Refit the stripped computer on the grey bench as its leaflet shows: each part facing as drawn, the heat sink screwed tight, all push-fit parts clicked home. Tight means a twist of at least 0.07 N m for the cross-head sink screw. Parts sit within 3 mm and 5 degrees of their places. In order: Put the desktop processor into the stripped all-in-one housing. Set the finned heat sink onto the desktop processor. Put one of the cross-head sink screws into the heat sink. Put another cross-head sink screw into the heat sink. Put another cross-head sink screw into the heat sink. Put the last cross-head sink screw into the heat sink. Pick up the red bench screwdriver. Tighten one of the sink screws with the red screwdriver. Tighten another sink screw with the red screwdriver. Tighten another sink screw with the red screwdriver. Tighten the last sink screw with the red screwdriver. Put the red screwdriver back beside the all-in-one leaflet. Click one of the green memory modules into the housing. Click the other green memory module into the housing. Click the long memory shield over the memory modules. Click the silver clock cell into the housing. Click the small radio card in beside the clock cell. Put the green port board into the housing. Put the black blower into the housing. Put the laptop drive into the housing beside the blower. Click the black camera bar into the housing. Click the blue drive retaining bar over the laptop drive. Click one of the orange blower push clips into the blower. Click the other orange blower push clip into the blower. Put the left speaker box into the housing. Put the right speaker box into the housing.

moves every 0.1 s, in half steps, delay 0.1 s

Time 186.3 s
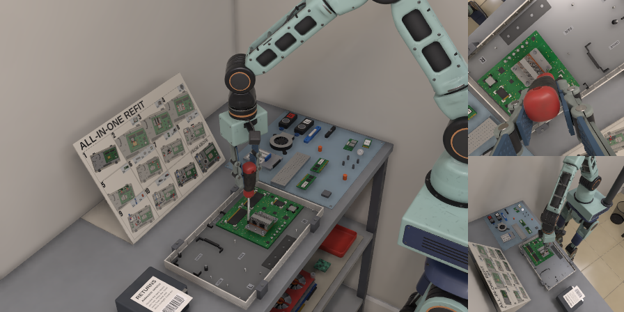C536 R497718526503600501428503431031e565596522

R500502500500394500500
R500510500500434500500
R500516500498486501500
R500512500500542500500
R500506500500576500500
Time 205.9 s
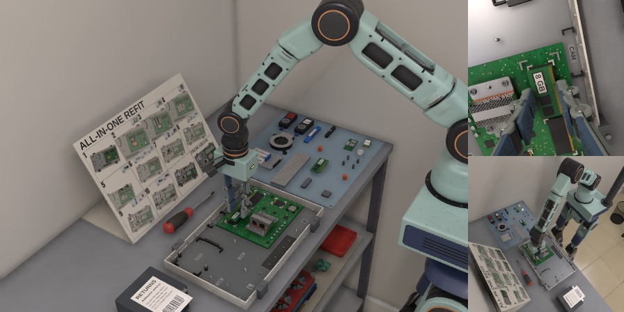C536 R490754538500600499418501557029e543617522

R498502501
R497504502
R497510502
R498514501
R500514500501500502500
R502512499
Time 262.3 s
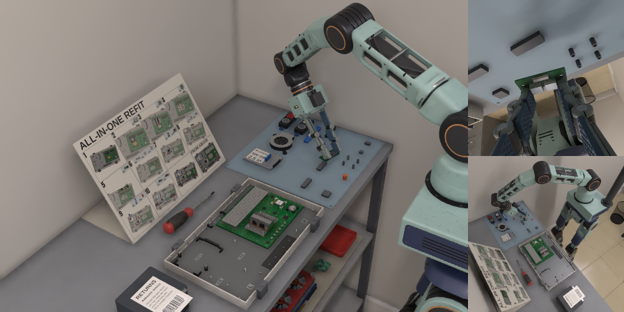C536 R554747586538577448582499558031e557639560

R433500413498532501500
R435500411498532501500
R434500410498530501500
R433500413500530500500
R433500413500530500500
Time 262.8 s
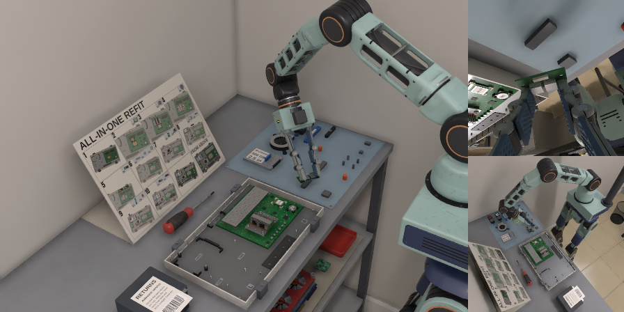C536 R536748561521577439595499532031e553631552

R435500414500530503500
R436500413500530503500e488472464
R435498411498532501500
R433498413500532500500
R435500414500530500500
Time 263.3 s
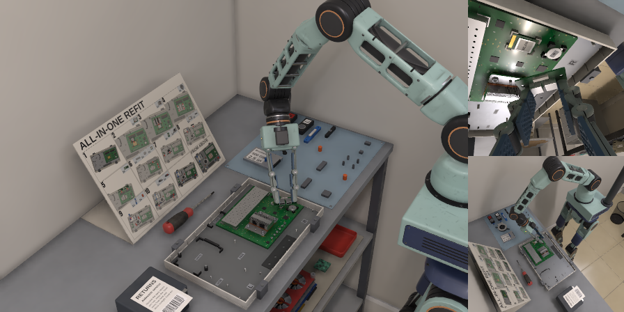C536 R518748537503577436600499504031e549624542

R433500413500530500500
R432500411498532501500
R435498414500530503500
R435498414501530502500
R435498414500530500500
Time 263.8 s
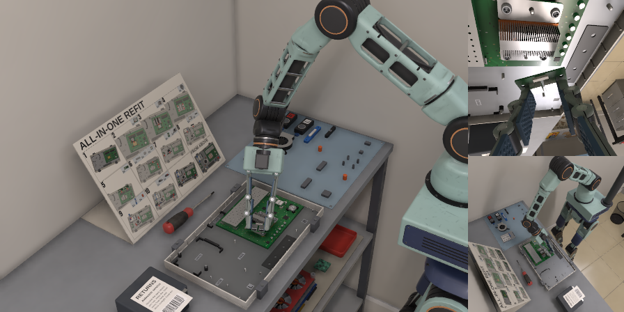C536 R500747513485577438597499475031e547618532

R434500410500532500500
R433500413501532502500e488488458
R436500416500530503500e487494460
R439504416500528503500e487500467
R450514435501524502500
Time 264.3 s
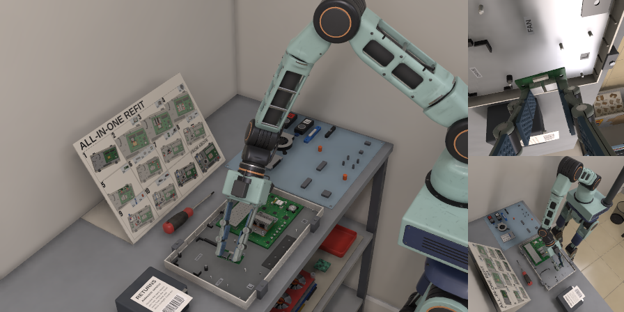C536 R482748489468577444586499449031e544616522

R470528460500514500500
R485528484498506501500
R494516495
hold
hold
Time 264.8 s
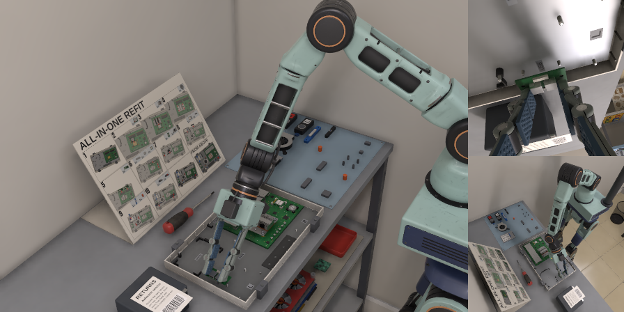C536 R478753483464576447582499443031e541620521

R503506498505500496500
R505512496507500492500
R502518496506500495500
R500524500503500498500
R500526500
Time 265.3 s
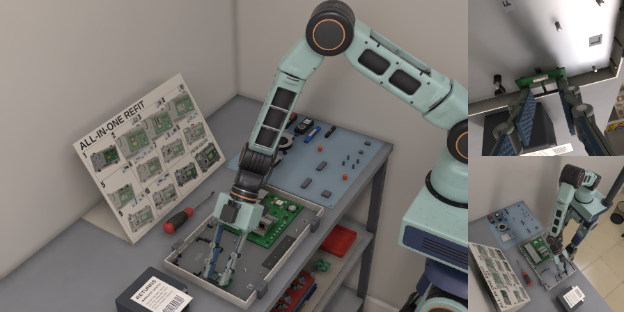C536 R478756482466580450582499443031e539621519

R502524499
R502516499
hold
hold
R503510500
R504504502
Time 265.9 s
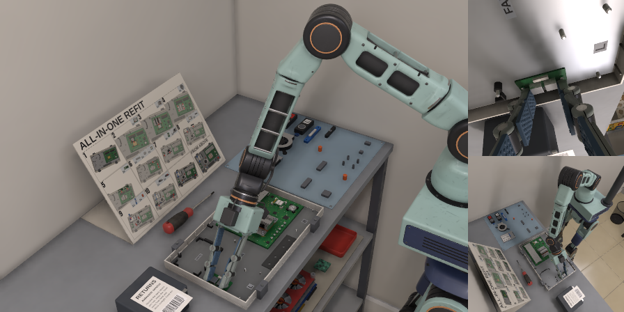C536 R478758483466579449582499443031e538623520

R502504503
R500504503
R498504501
R499504498
R498504497
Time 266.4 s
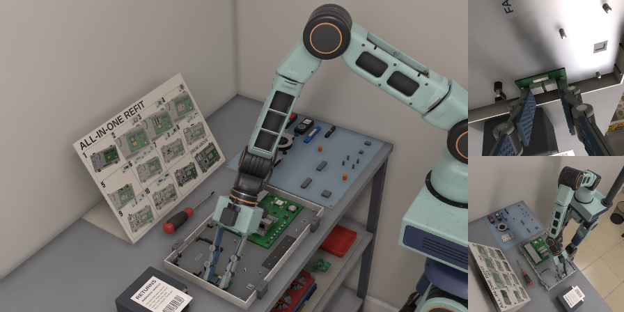C536 R478758483466579449582499443031e538623519

R499506496
R502506496
R505506496
hold
R506506498
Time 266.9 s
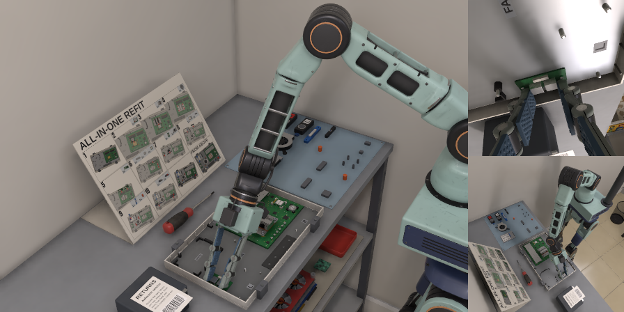C536 R478758482466579450582499443031e538623520

R504508499
R502510499
R502512499
R502514499
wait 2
R502502499
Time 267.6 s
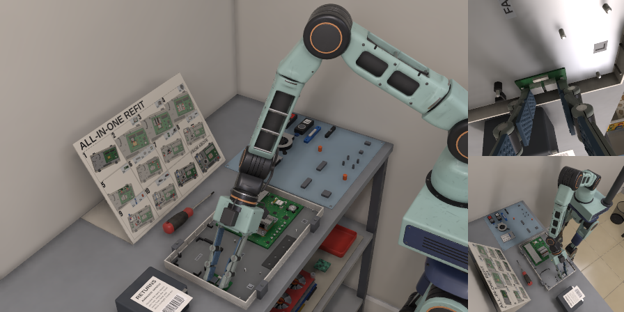C536 R478758483466579449582499443031e538623520

R502490499
R502480499
R502474499
R502486499
R500496500
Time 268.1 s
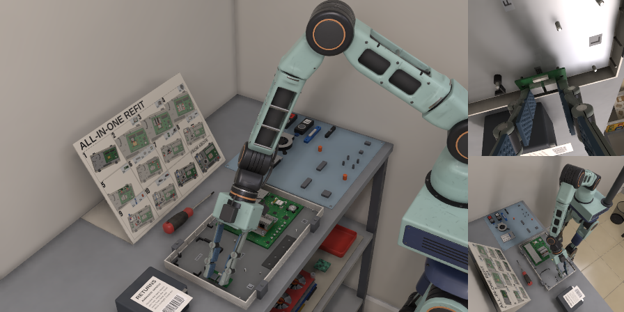C536 R478754482467580450582499443031e540619518

hold
hold
R498502501
R498504501
R498514501
R500522500
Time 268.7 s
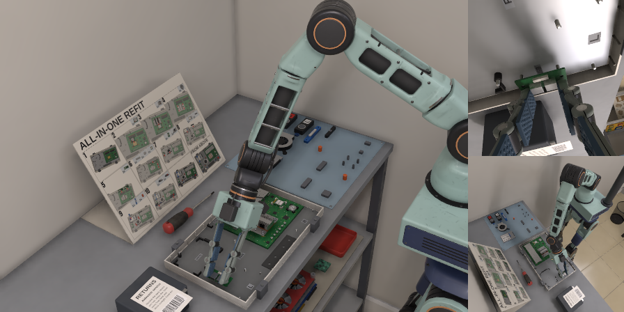C536 R478755483467580450582498443031e539621518

R500526500
R502524499
hold
hold
R501510502
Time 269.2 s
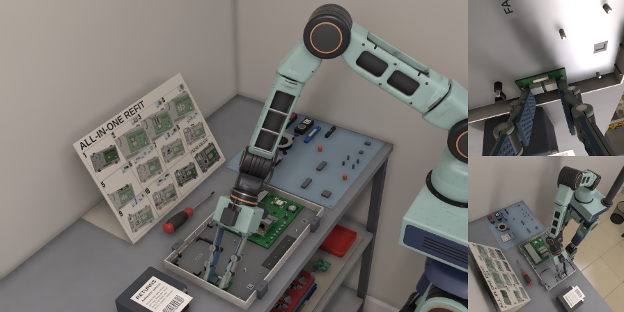C536 R478758483466579449582499443031e538623520

R502504503
R501504504
R498504504
R497504502
R496504498
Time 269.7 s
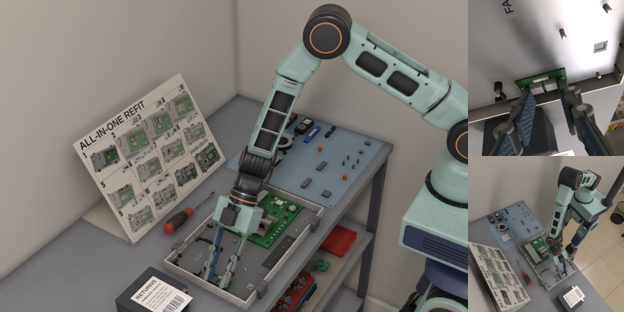C536 R478758483467579449582499443031e538623520

R498504497
R499506496
R502506496
R504506495
R506506498
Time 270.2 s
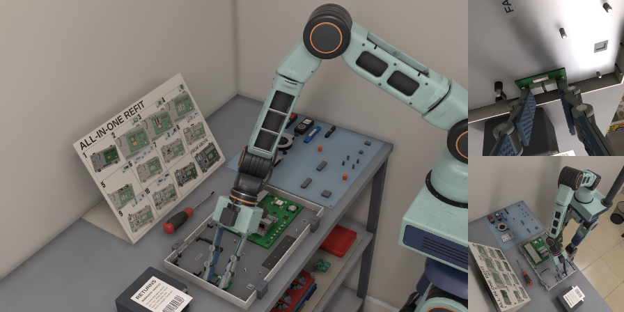C536 R478758483466580450582499443031e538623520

hold
R503508500
R500510500
R500512500
R500514500
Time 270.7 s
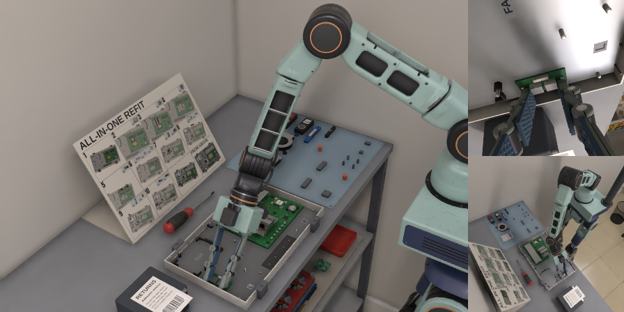C536 R478758482466579449582499443031e538623520

hold
hold
R500502500
R500492500
R500480500
R500474500
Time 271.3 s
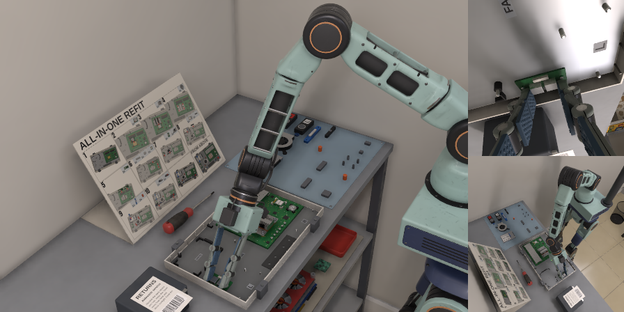C536 R478757482467580450582498443031e539621519

R502484499
hold
hold
R500508500
R500516500
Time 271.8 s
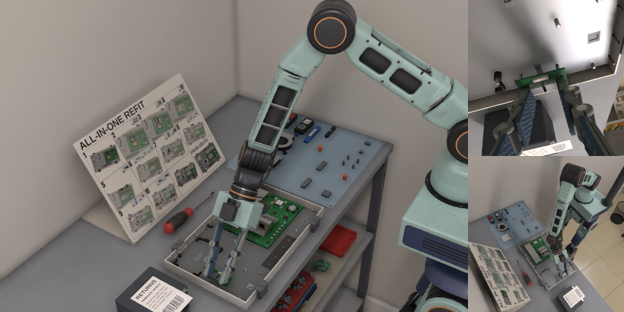C536 R478754482467580450582498443031e540620518

R500520500
R500520500
R503518500
R502524499499500498500
hold
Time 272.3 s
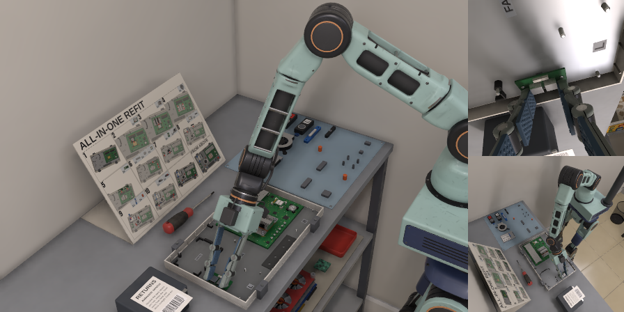C536 R478758482466579449582499443031e538623521

hold
R504510502
R505504504
R501504504
R498504504
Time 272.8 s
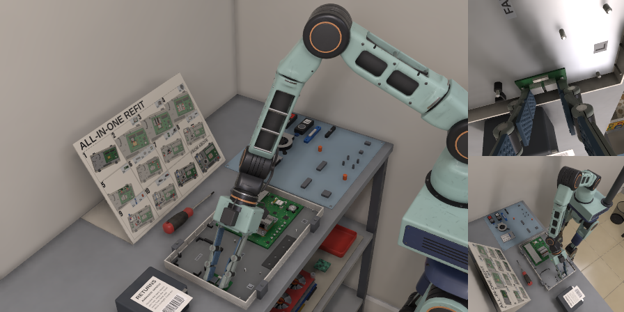C536 R478758483466579449582499443031e538623521

R496504501
R496506498
R496506495
R500506493
R502506493
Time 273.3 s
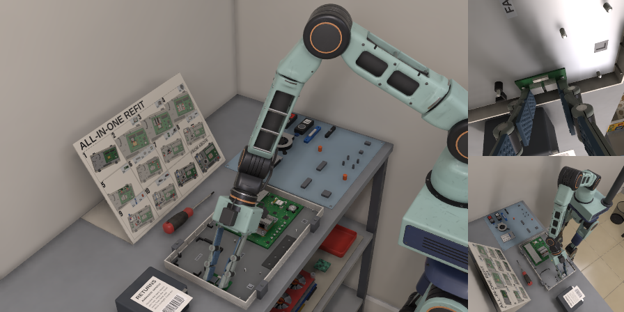C536 R478758483466579449582499443031e538623520

R505506494
R508506497
hold
R504508499
R502510499
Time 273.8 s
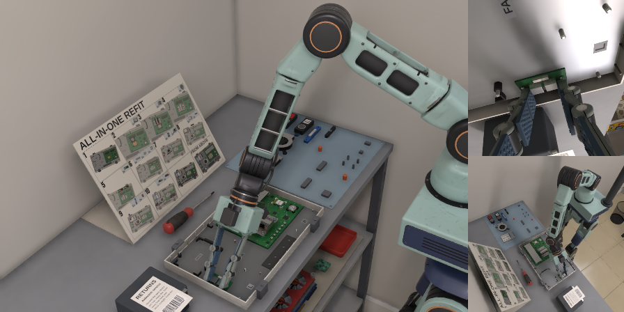C536 R478758482466579449582499443031e538623521

R502512499
R502514499
hold
hold
R502504499
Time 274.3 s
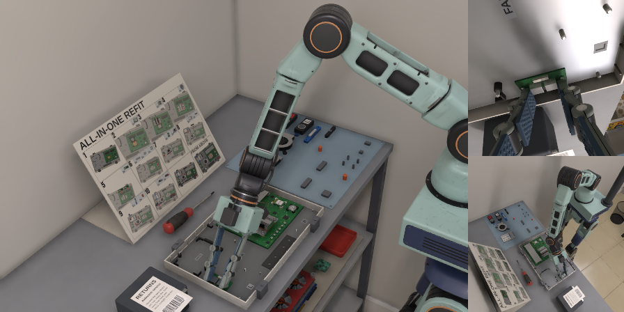C536 R478758483466579449582499443031e538623521

R502492499
R502480499
R502474499
R500484500
hold
